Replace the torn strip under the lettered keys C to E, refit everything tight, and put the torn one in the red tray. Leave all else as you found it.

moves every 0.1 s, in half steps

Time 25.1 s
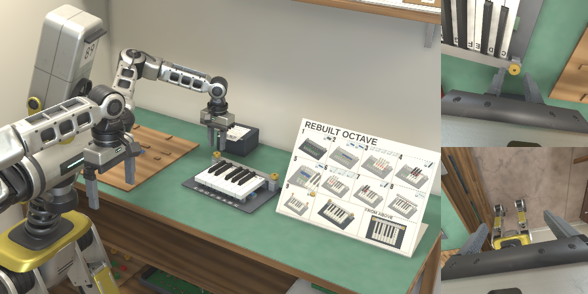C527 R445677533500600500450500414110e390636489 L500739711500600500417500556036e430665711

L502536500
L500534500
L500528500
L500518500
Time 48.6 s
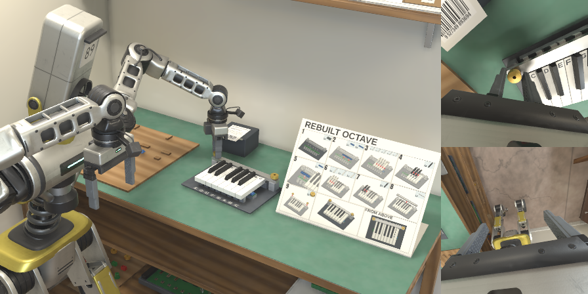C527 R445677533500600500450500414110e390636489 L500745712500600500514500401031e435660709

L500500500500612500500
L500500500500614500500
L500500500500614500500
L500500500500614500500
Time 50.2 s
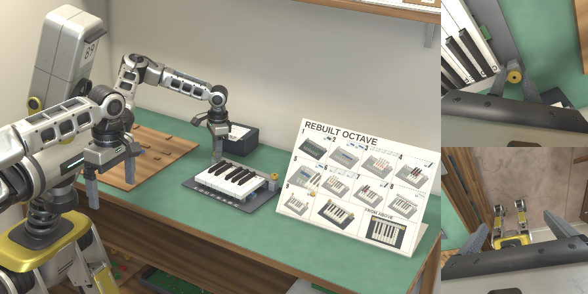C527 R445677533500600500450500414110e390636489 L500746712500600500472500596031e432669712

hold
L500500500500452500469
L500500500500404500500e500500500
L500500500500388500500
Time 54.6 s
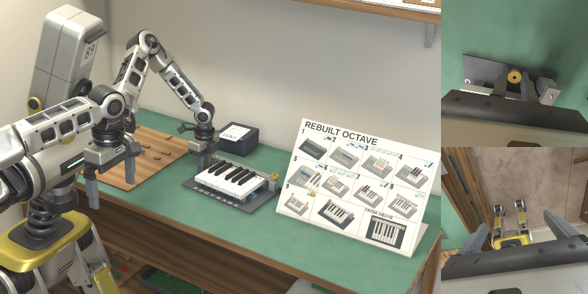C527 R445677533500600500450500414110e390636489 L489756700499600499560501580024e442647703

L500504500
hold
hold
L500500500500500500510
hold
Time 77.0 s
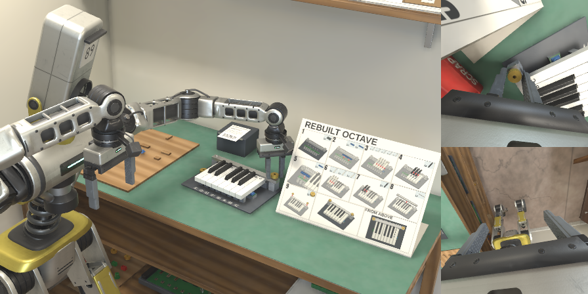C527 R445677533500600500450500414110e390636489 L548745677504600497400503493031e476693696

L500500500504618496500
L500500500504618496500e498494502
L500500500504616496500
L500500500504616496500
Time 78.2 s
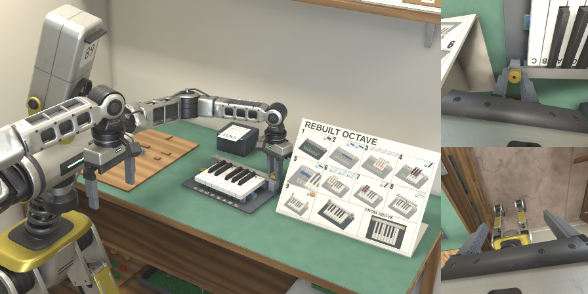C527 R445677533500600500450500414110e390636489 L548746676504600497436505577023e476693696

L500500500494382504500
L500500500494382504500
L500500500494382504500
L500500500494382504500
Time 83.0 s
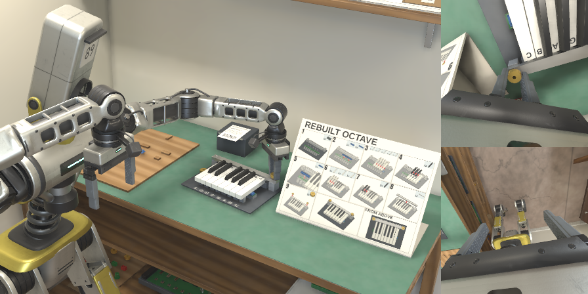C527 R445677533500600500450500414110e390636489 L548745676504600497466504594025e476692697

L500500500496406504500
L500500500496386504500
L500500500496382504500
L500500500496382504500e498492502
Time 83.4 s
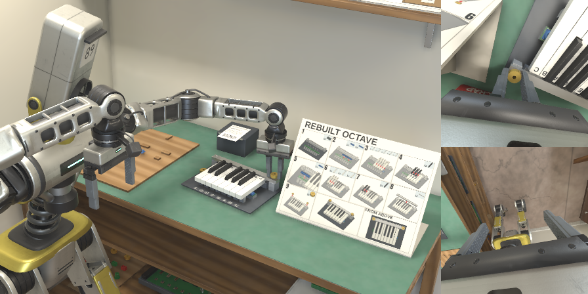C527 R445677533500600500450500414110e390636489 L548745676503600497405504531025e476693696

L500500500494382504500
L500500500494384504500
L500500500496384504500
L500500502496382504500
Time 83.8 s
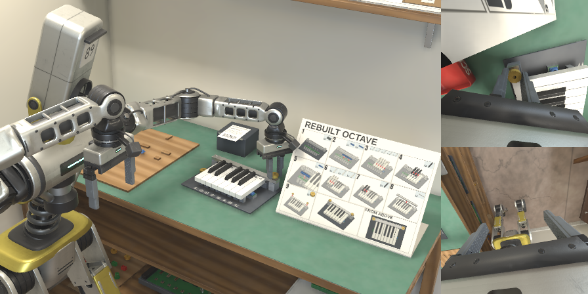C527 R445677533500600500450500414110e390636489 L548745676504600497410502456025e476692697

L500500500496382504500
L500500500496382504500
L500500500494382506500
L500500500494382506500
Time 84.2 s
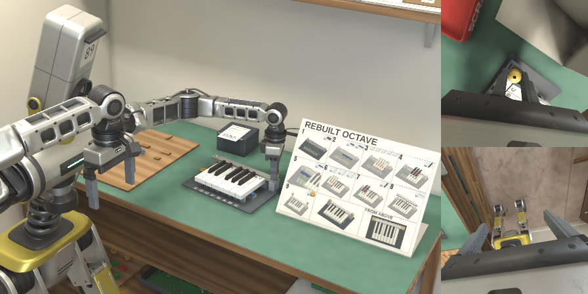C527 R445677533500600500450500414110e390636489 L548745676504600498490498401025e476692696

L500500500494382504500
L500500500494384502500
L500500500492384502500
L500500500492382502500
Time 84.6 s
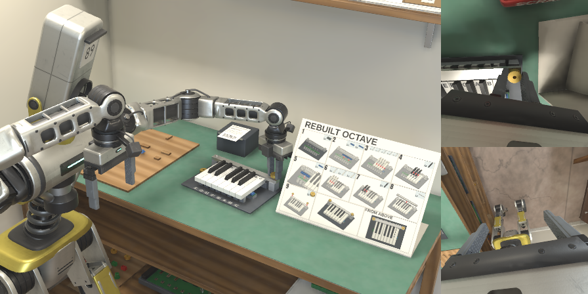C527 R446677533500600500450500414110e390636489 L548745677504600498562496422025e476693696

L500500500494382502500
L500500500494382502500
L500500500494390502500
L500500500496432502500
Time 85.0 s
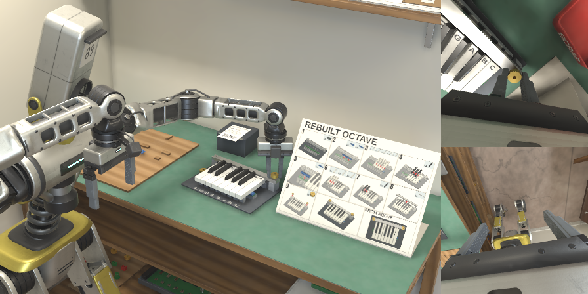C527 R445677533500600500450500414110e390636489 L548745677504600497600496498025e476693696

hold
L500500500500496500500
hold
hold
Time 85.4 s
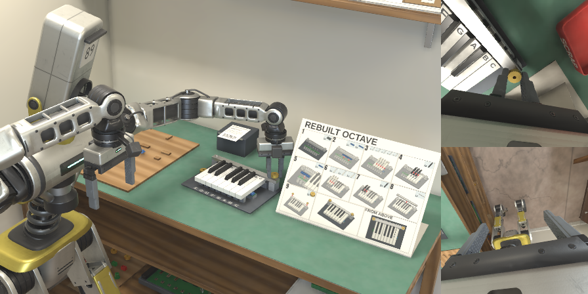C527 R445677533500600500450500414110e390636489 L548745677504600497600496508025e476693696

L500500500502550498510
L500500500504600496506
L500500500504616496500
L500500500504616496500
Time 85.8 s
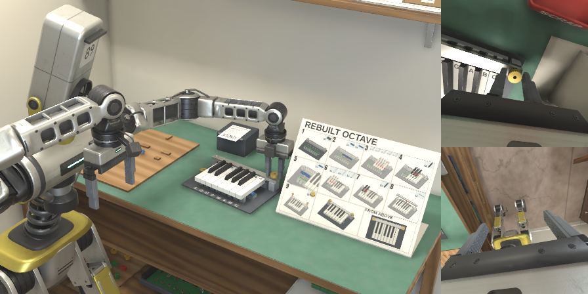C527 R445677533500600500450500414110e390636489 L548745677504600497587495451031e476693696

L500500500504618496500
L500500500504618496500
L500500500504618496500e502494500
L500500500504618496500
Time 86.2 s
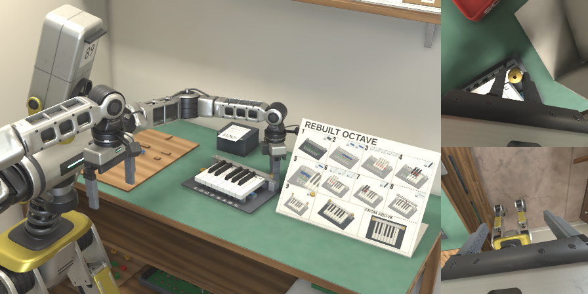C527 R445677533500600500450500414110e390636489 L548745677504600497505496400031e476693697

L500498500504616496500
L500500500506616496500
L500500500506618496500
L500500500504618496500
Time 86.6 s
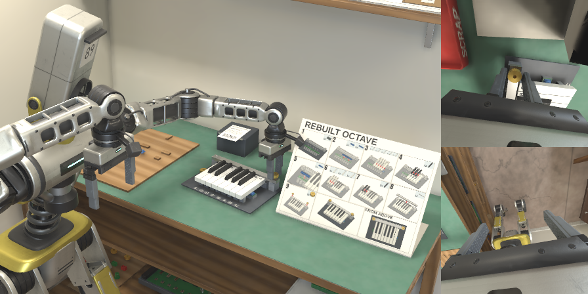C527 R445677533500600500450500414110e390636489 L548745677504600497426501433031e476692697

L500500500504616496500
L500500500504616496500
L500500500504618496500
L500500500504618496500
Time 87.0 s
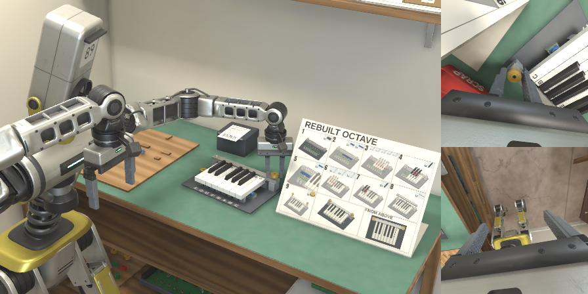C527 R445677533500600500450500414110e390636489 L548745677504600497400504504031e476692697

L500500500504618496500
L500500500504618496500
L500500500504616496500
L500500500504608496500
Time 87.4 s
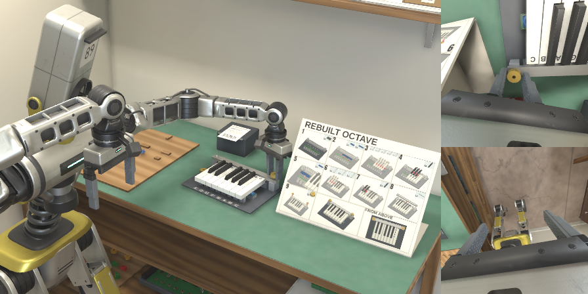C527 R445677533500600500450500414110e390636489 L548745677503600497449505586031e476693696

L500500500504568496500
L500500498502524498500
L500500500
hold
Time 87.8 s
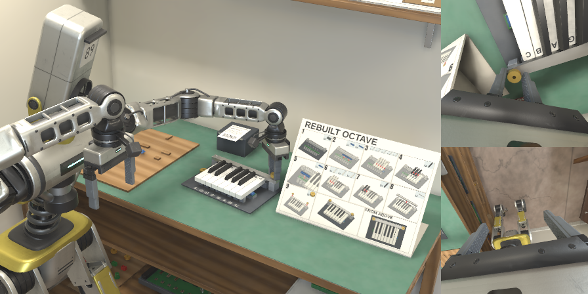C527 R445677533500600500450500414110e390636489 L548745677504600497468504595031e476693697

L500500500498492500469
L500500500498454502500
L500500500498412504500
L500500500496392504500
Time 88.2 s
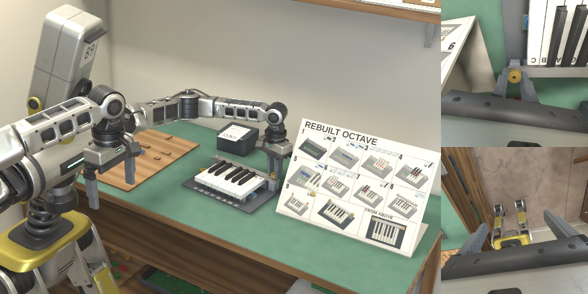C527 R445677533500600500450500414110e390636489 L548745676503600498430504571023e476693696

L500500500494390502500e502492502
L500500500494390502500
L500500500494388504500
L500500500494388504500
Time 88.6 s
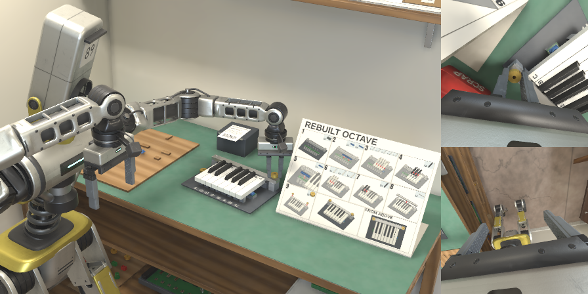C527 R445677533500600500450500414110e390636489 L548745676504600497400503495023e476692696

L500500502496390504500
L500500502496390504500
L500500500496390504500
L500500500498390504500
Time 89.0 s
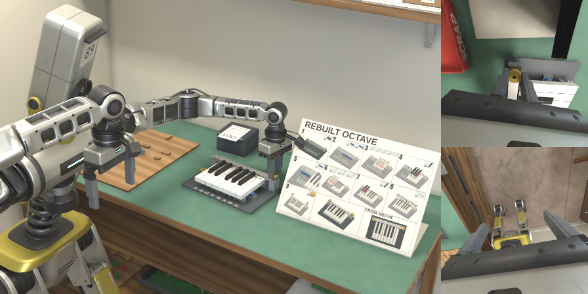C527 R445677533500600500450500414110e390636489 L548745677504600497437500422023e476693696

L500500500498398504500
L500496500498436502500
L500492500498476500500
L500492500
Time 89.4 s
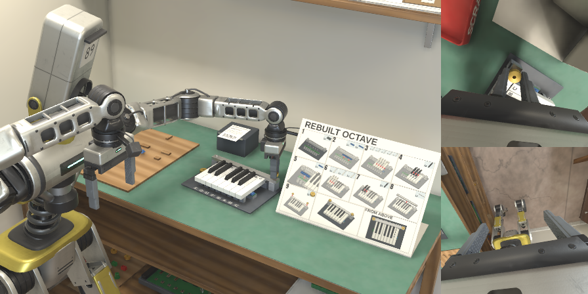C527 R445677533500600500450500414110e390636489 L548744677504600497472498404023e476693696

hold
hold
hold
L496494496500502500500
L493488488500504500500
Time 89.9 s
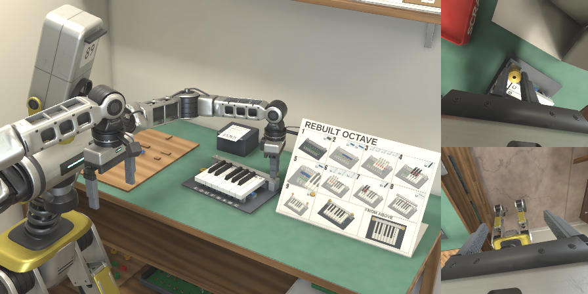C527 R446677533500600500450500414110e390636489 L547743676504600497471498404023e476692697

L479490469500506500500
L466496448500510500500
L459512436500512500500
L459528432500512502500
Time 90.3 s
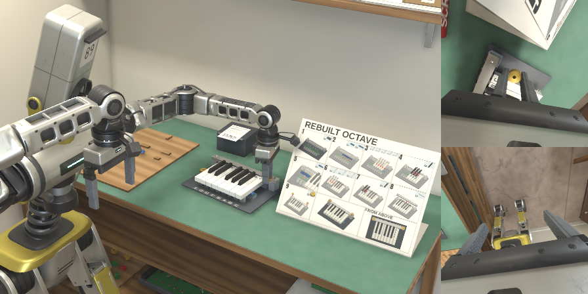C527 R445677533500600500450500414110e390636489 L541743666504600497465499406023e474690699

L468542450500510502500
L481550471498506500500
L493546488
L498536496
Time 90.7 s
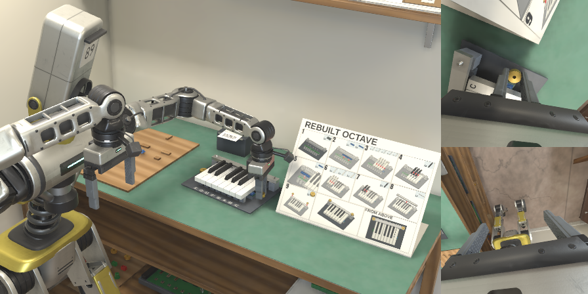C527 R445677533500600500450500414110e390636489 L536754658503600496460498408023e473691699

L500522500
L500510502
L500504502
hold
hold
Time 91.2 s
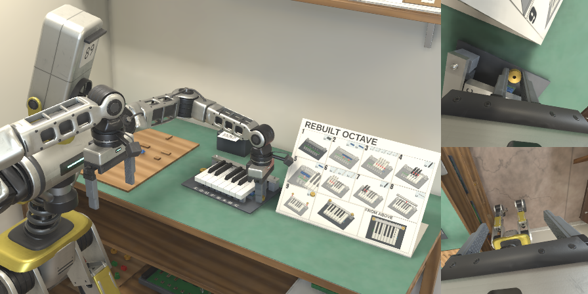C527 R445677533500600500450500414110e390636489 L536756659504600496460498408023e473692698

L500502500500500500512
hold
hold
hold
L500494500
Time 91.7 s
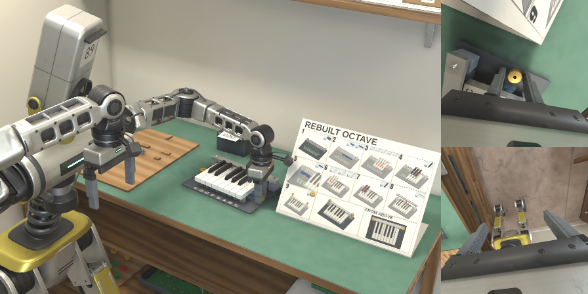C527 R445677533500600500450500414110e390636489 L536756659504600496460498408035e473692698

L500484500
L500468500
L500454502500496500500
L498452508500482502500
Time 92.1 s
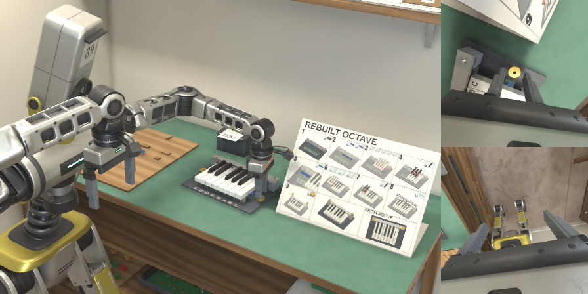C527 R445677533500600500450500414110e390636489 L536750659504600496462498408035e473690699

L493460518500464502500
L489472525500444502500
L484484533500428504500
L482492539498418504500
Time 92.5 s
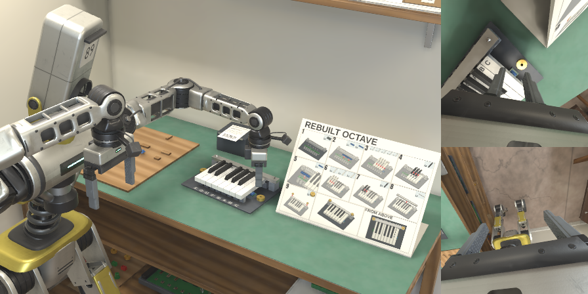C527 R445677533500600500450500414110e390636489 L534743663503600497493497400035e470684701

L482494541498414504500
L484492539498414504500e477466511
L484494539500414504500e478470509
L484494539500414502500e476468509
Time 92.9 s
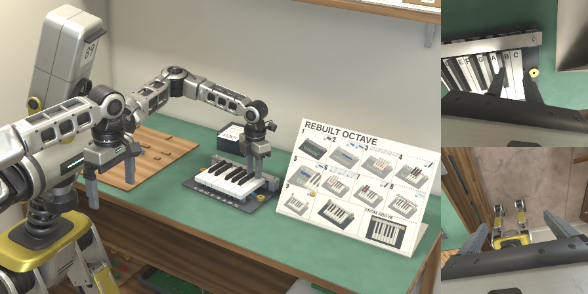C527 R445677533500600500450500414110e390636489 L530742673502600498562497421035e464675704

L480494539500414504500
L482492539498414502500
L482494541500416502500
L482494541500416502500
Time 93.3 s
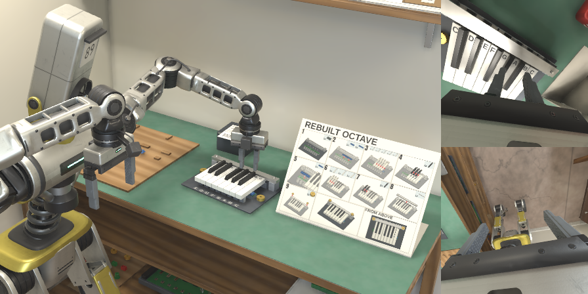C527 R445677533500600500450500414110e390636489 L527740681502600498595498468035e459667705

L484494539500414502500
L484492539500414502500
L482492541500414502500
L482494539502418502500
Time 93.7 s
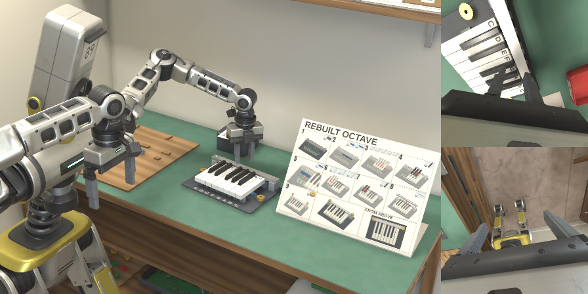C527 R445677533500600500450500414110e390636489 L522739691501600499592500540035e455661705

L484494535502422502500
L487496529500434502500
L491496522500454502500
L495498512500476500500
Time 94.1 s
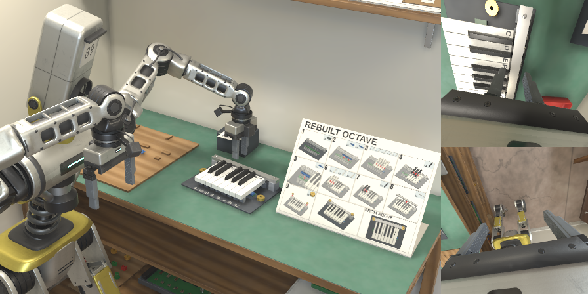C527 R445677533500600500450500414110e390636489 L520738697500600500563501578035e453658705

hold
L500500500500498500500
hold
hold
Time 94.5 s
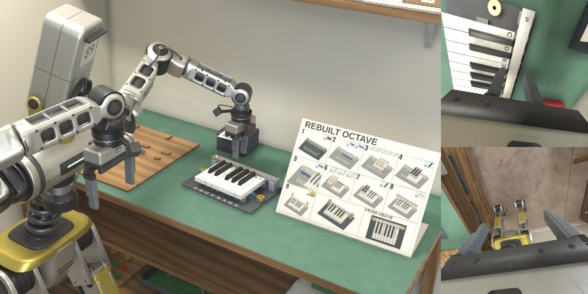C527 R445677533500600500450500414110e390636489 L519738698500600500559500581035e452657705

L500508500500502500494
L500518498
L500530498502500500500
L500536498
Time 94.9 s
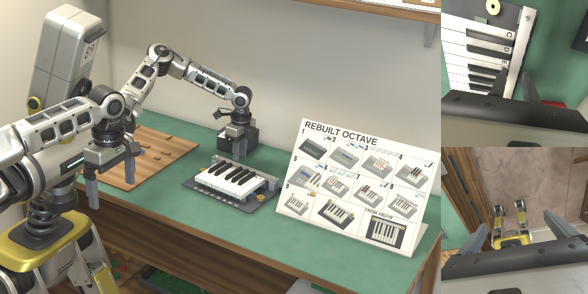C527 R445677533500600500450500414110e390636489 L519741697500600500559500580029e453658705

L500532500
L500526500
L500516500
L500510500
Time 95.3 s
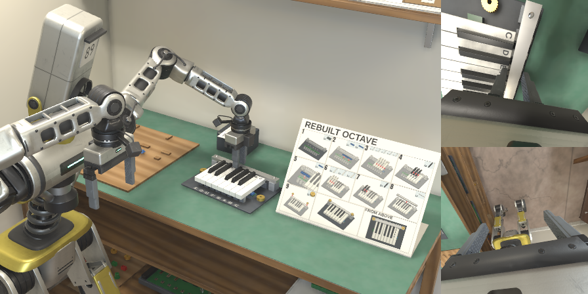C527 R445677533500600500450500414110e390636489 L519747697500600500559500580029e455660705

hold
hold
L500502500500500500471
hold
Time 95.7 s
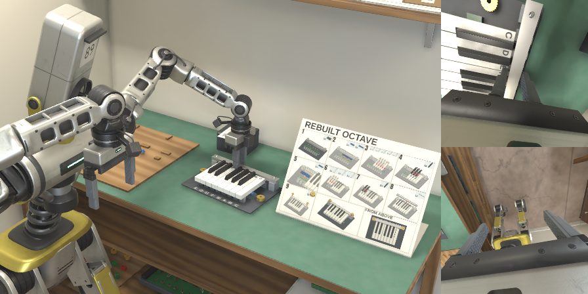C527 R445677533500600500450500414110e390636489 L519748697500600500559500580021e455661705

hold
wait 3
L500492500
L500480502
L502466502
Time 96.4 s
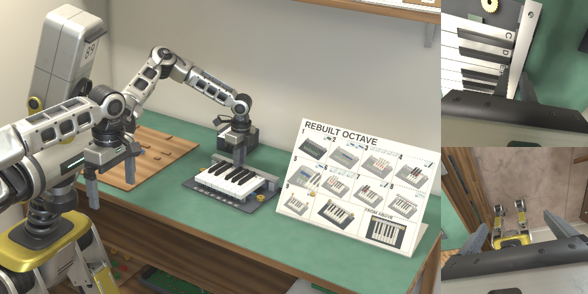C527 R446677533500600500450500414110e390636489 L519747697500600500559500580021e455660705

L508460506
L521474519
L537498530
L546528538
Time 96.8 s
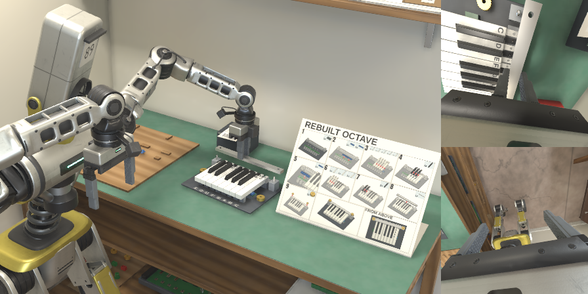C527 R445677533500600500450500414110e390636489 L524741701500600500559500580021e456662705

L548548540500500500500
L537556532
L521556519
L510546508
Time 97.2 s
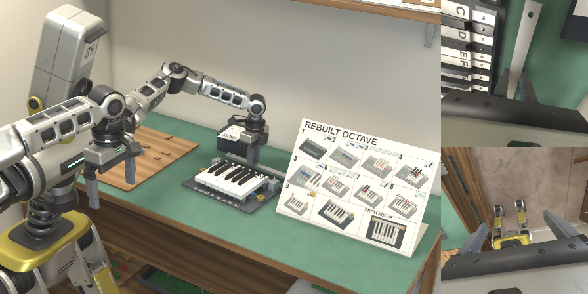C527 R446677533500600500450500414110e390636489 L532752708499600500559501580021e464673704

L504532502
L500518500
L498510500
hold
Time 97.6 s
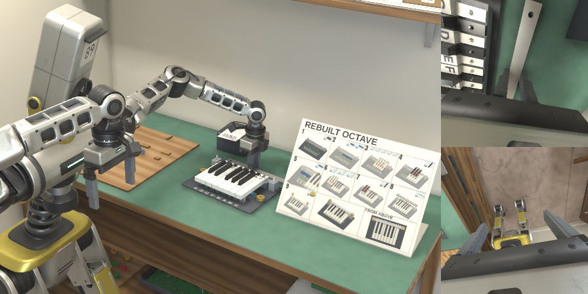C527 R445677533500600500450500414110e390636489 L532757708500600500559500580021e465676704

hold
L500502500
hold
L500502500500500500511
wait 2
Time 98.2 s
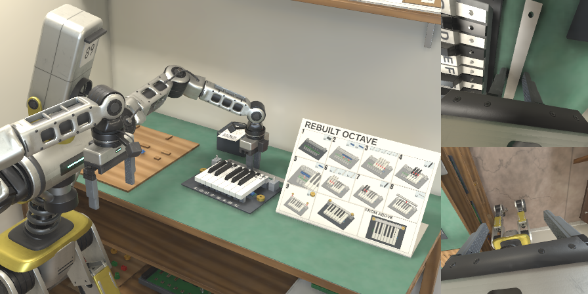C527 R445677533500600500450500414110e390636489 L532758708500600500559500580032e465676704

hold
L500498500
L500488500
L500474500500502500500
L494460498500512500500
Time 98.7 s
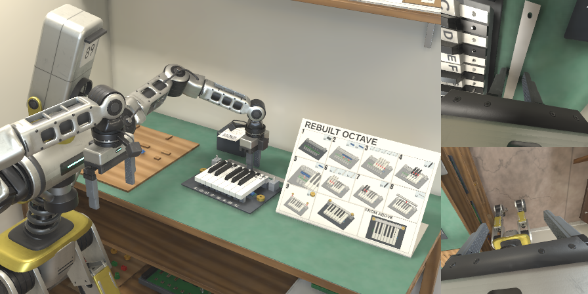C527 R445677533500600500450500414110e390636489 L532755708500600500560500580032e465674704

L484450493500524500500
L467454484500548500500
L453466478500570502500
L443474475500584502500
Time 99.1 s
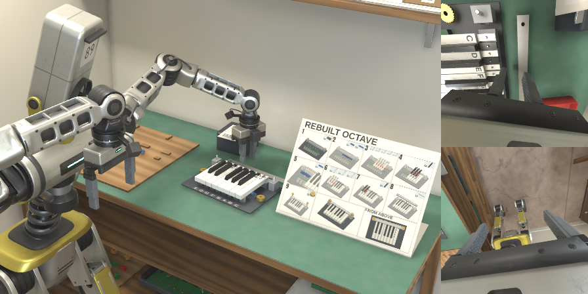C527 R445677533500600500450500414110e390636489 L525746705500600501584500555032e458665705

L439478473498592500500
L439478471498594500500
L439478471500592502500
L441480473500588502500
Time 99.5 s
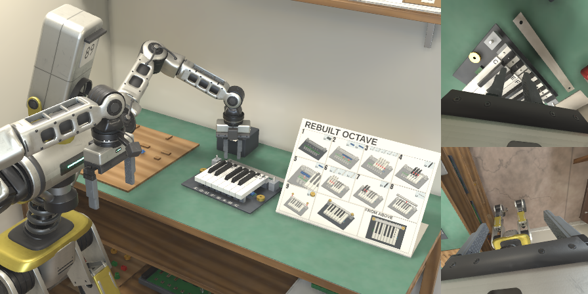C527 R445677533500600500450500414110e390636489 L512741699500600501599500488032e446656706

L445482475498582502500
L459486482498564502500
L473492489500542502500
L488496493500520500500
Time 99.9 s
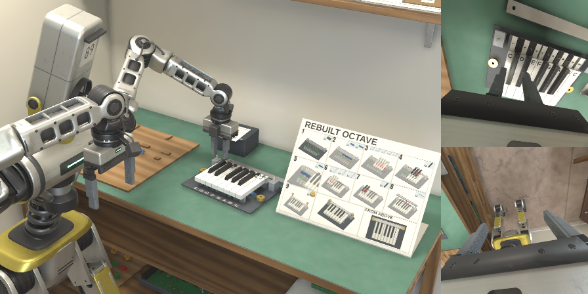C527 R445677533500600500450500414110e390636489 L502738695500600500582500442032e438652706

hold
L500500500
hold
L500502500500500502486
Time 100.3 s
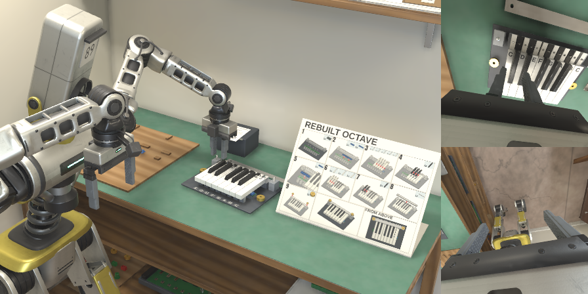C527 R445677533500600500450500414110e390636489 L502737695500600500580500441032e437652706

L500508500
L500518500
L498530500
L498536500
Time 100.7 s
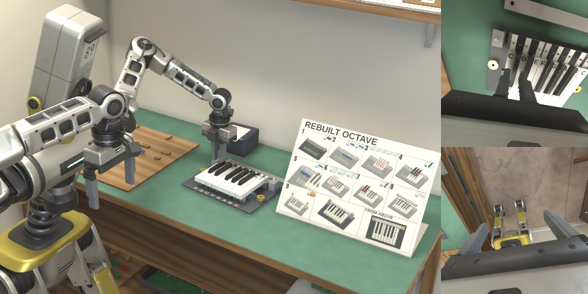C527 R445677533500600500450500414110e390636489 L502742695499600500580501440018e439653707

L500532500
L500524500
L500516500
L500510502
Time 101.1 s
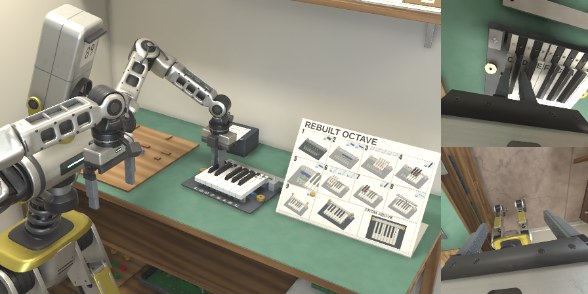C527 R445677533500600500450500414110e390636489 L502747695499600500580501440018e441655707

hold
hold
hold
L500500500500500498482
hold
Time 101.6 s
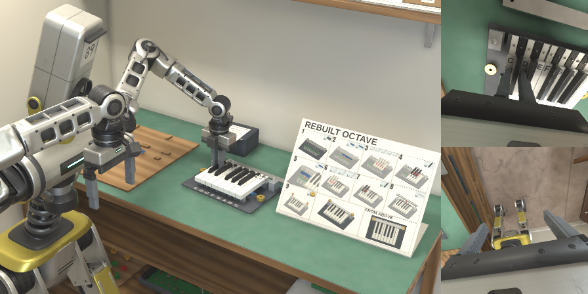C527 R445677533500600500450500414110e390636489 L502747695500600500580500440010e441655707

hold
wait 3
L500494500
L500482500
L500464500
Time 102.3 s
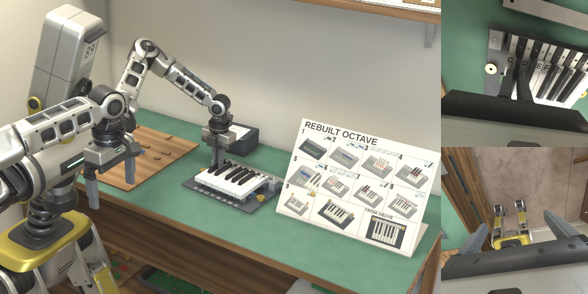C527 R446677533500600500450500414110e390636489 L502746695500600500580500440010e440654707

L500446498
L500434502
L498432508500502502500
L493442530500508502500
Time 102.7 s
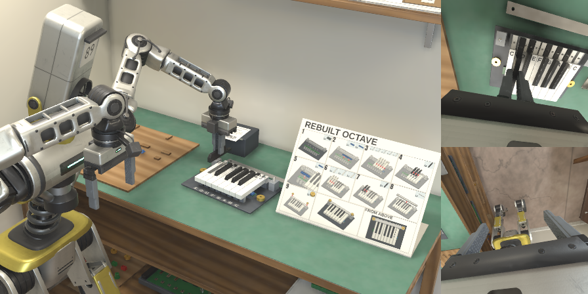C527 R445677533500600500450500414110e390636489 L502734695500600500580500440010e435651706

L485462559500516500500
L478480585500524500500
L471492607500530500500
L468498617500534500500
